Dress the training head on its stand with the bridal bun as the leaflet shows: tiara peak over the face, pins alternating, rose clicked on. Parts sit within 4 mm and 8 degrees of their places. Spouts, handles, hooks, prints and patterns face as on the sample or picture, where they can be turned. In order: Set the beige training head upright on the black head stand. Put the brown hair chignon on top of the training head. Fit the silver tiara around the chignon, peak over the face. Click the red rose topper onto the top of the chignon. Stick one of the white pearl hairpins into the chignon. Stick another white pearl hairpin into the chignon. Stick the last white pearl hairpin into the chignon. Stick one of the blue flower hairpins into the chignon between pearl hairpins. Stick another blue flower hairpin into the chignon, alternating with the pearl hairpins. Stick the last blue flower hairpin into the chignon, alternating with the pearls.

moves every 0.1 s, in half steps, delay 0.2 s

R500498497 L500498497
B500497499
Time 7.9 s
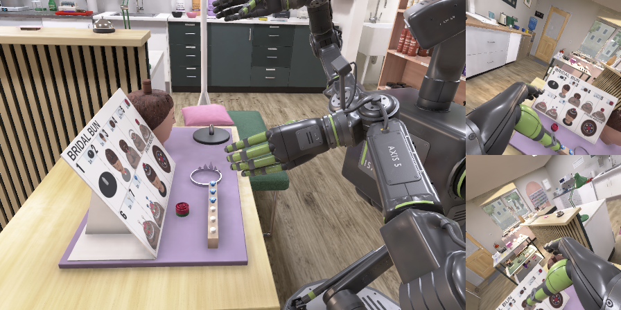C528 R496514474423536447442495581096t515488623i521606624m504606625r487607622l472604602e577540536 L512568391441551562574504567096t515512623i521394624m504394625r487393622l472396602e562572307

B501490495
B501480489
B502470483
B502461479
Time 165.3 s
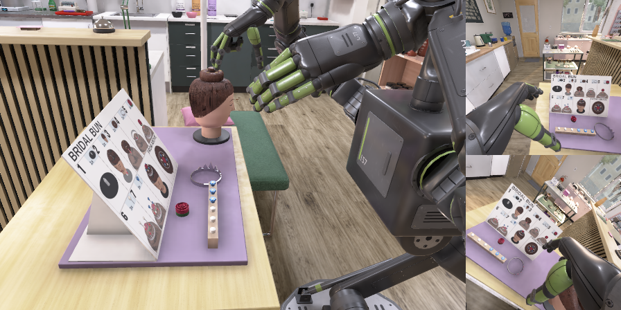C528 R504546460500600501401501483096t515489623i524604625m507605626r490540566l479540560e547541524 L521536373467580550590511542096t515512623i521394624m504394625r487393622l472396602e562545297

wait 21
Ri499501500
Rt500497499i499505498m500502499r500500501
Rt499488495i498513493m499509495r499502514l501498505
Rt499481490i498517489m498518489r497525542l499505528
Rt501479486i498522484m498519487r496564546l494539545
Rt499485488r497581526l490579525
Rt500493493i499509491m499510492r500563502l491578500
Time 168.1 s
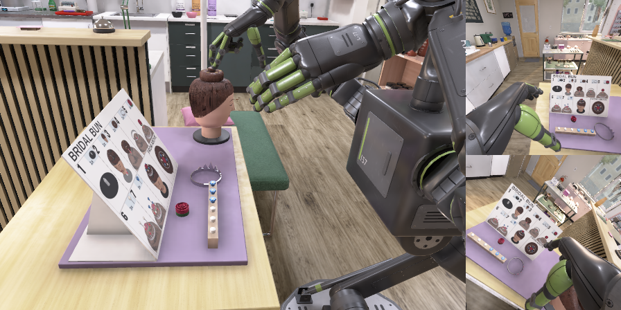C528 R504546460500600501401501483096t514479619i522614621m506613621r489542582l479537568e547541524 L521536373467580550590511542096t515512623i521394624m504394625r487393622l472396602e562545297

Rt500497496l495548483
Rr501515492l500515488
R500500500t501503503i500494505m500494505r500500503l502495505
R497510500t500512509i500488510m500488510r500492508l502489510
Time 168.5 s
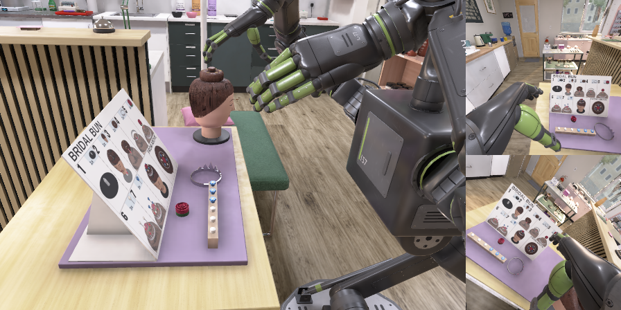C528 R504546460500600501401501483096t514464607i521629607m504629609r487622609l469618591e547541524 L521536373467580550590511542096t515512623i521394624m504394625r487393622l472396602e562545297

R494524499t500512509r500490509l502489510
R489542499500502500500t500512508i500488509m500488509r500488508l501495504
R485558497500504500500i500490507m500495504r500494504l500497502
R479574496498504501500i500495503m500494503r500494503
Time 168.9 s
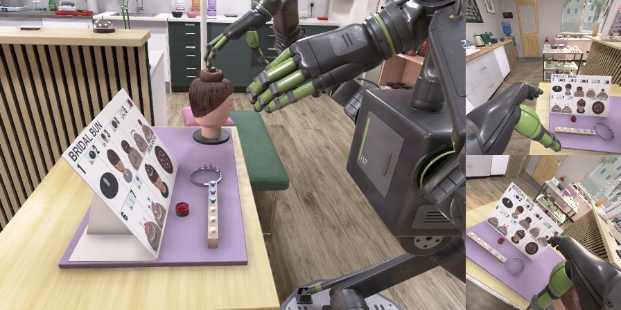C528 R503548460500600501401501483096t515473614i521620615m504620617r487619615l472611597e547542524 L521536373467580550590511542096t515512623i521394624m504394625r487393622l472396602e562545297

R476584496t500503502i500495503m500495503
R473590496500504500500t500504502m500496502r500498501
R473594496500504500500t499500500i500496502m500499501e500536513
R473594496500504503500t500504501i500494502m500497501
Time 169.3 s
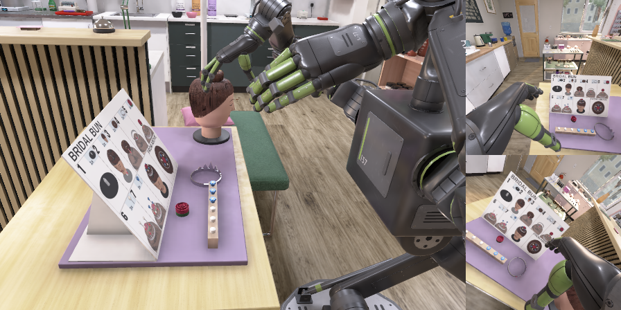C528 R499564459500600500401500485096t515480619i521612621m504613622r487611619l472608599e546550527 L521536373467580550590511542096t515512623i521394624m504394625r487393622l472396602e562545297

R473594496500504503500t500502501i501500500m500499500
R473594496498504501500
R473594496i500503499m500501500
R475592497500504500500
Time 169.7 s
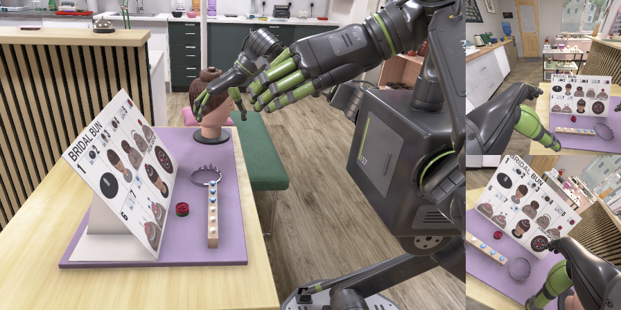C528 R493585459499600500401499489096t515484620i521606623m504609624r487611619l472608600e546559530 L521536373467580550590511542096t515512623i521394624m504394625r487393622l472396602e562545297

R476590496e492530496
R478582495500504503500
R480570498
R486550499
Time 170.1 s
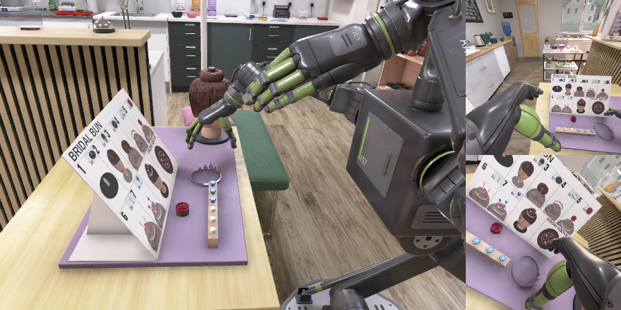C528 R487606458500600500400500491096t515484621i521609622m504610623r487611620l472608600e544567530 L521536373467580550590511542096t515512623i521394624m504394625r487393622l472396602e562545298

R492532499498502501500
R496514498
hold
hold
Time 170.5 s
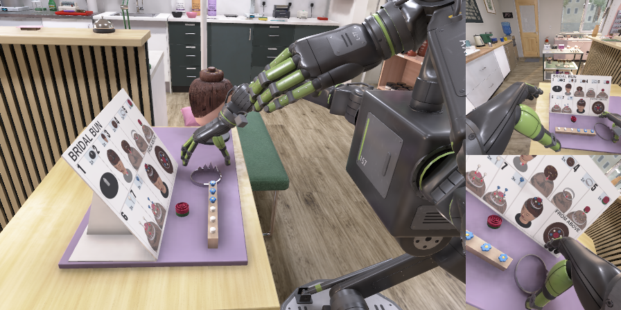C528 R483618457499600499400499493096t515484621i521609622m504610624r487611620l472608600e543572529 L521536373467580550590511542096t515512623i521394624m504394625r487393622l472396602e561545298

R503498500
R503500500
R503508500
R503516500500498500500
R501526502
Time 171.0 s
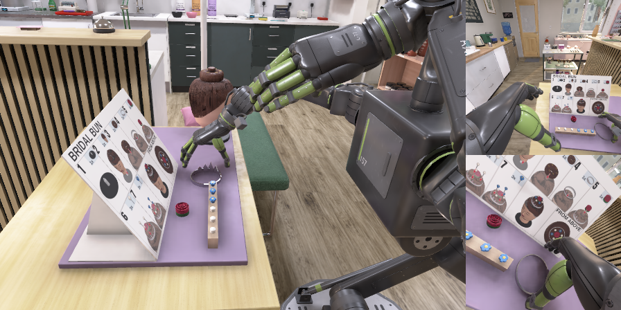C528 R483619457498600499400498493096t515484621i521609622m504610624r487611620l472608600e542572529 L521536373467580550590511542096t515512623i521394624m504394625r487393622l472396602e561545298

R501530502
R502526499
R502520499
R502516499
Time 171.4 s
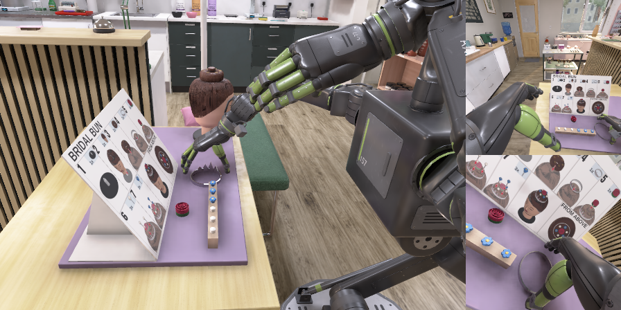C528 R483625457499600499400499492096t515484621i521609622m504610624r487611620l472608600e543575529 L521536373467580550590511542096t515512623i521394624m504394625r487393622l472396602e562545298

R501512502
R501508502
hold
R502498499
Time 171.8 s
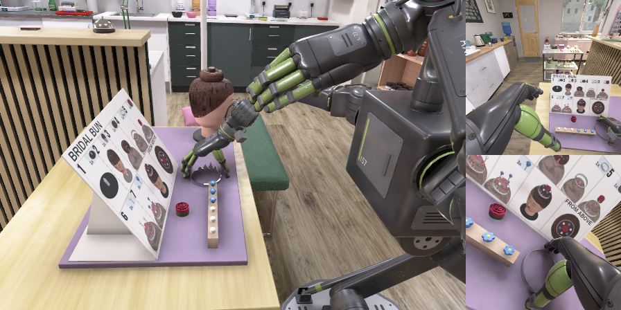C528 R483628457499600499400499492096t515484621i521609622m504610624r487611620l472608600e543577529 L521536373467580550590511542096t515512623i521394624m504394625r487393622l472396602e562545298

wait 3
Rt500504502i500494502m500494501r500495502l500496503
Rm500494501
Ri500495502m500495501l501495503
Rt500503501m500498501r500496501l501496502
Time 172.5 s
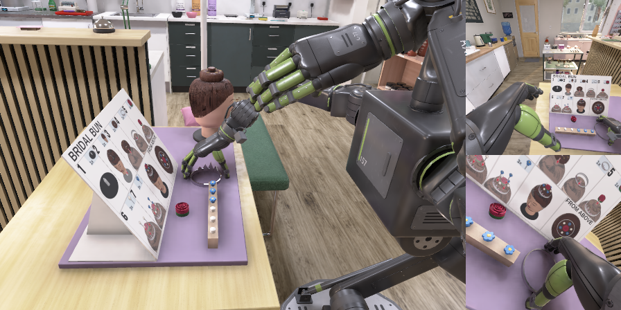C528 R483628457499600499400499492096t515486622i521607623m504608624r487608620l471607601e543577529 L521536373467580550590511542096t515512623i521394624m504394625r487393622l472396602e561545298

Rt500503501i500492501m500493501r500494500
Rt500502501
Rr500495500l500501500
Rt500508501i500495500m500495500r500495500
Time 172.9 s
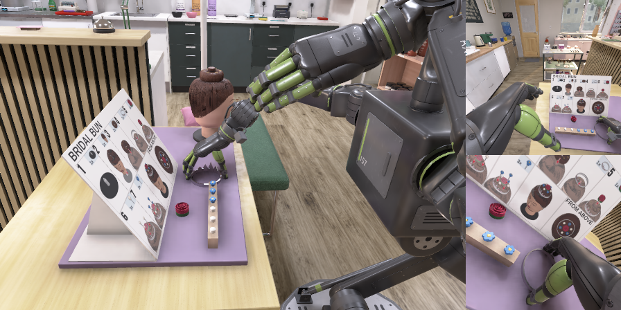C528 R483628457499600499400499492096t515490623i521599625m504601625r488602622l472602603e543577529 L521536373467580550590511542096t515512623i521394624m504394625r487393622l472396602e561545298

Rt500507501i500495500m500495500r500495500
Rt500501500i500499500m500495500r500495500l500499501
Rt500504501i500498501m500499500r500494500l500494503
Rt500511502i500495501m500499500l500489505
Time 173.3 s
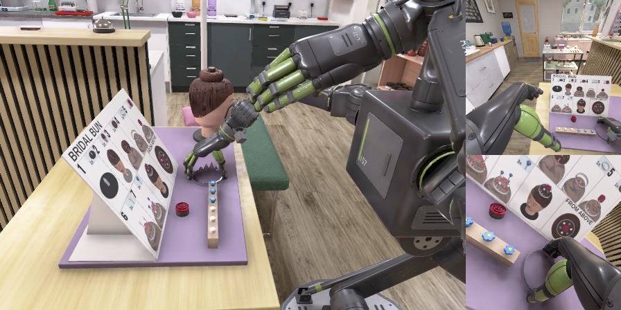C528 R483628457499600499400499492089t515492624i521596625m504596625r488596621l472603603e543577529 L521536373467580550590511542096t515512623i521394624m504394625r487393622l472396602e561545298

Rt500517503i500492501m500498500
Rt500518503i500491501m500496500
Ri500490501r500497500
Rm500495500
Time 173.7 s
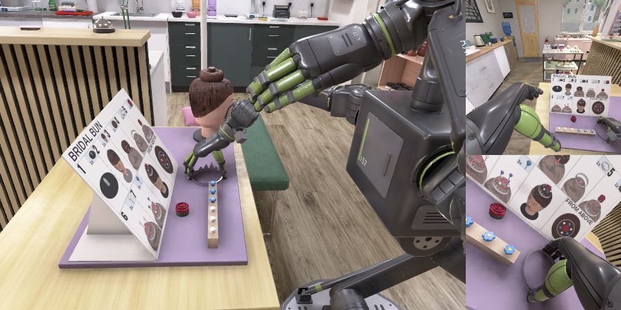C528 R483628457499600499400499492088t515493624i521596625m504597625r488592621l473590609e543577529 L521536373467580550590511542096t515512623i521394624m504394625r487393622l472396602e561545298

hold
hold
R500486500t500514502i499492501m500496500
R501472502t500512502
R503458503501502502500t500508501i499495500m500498500r500498500
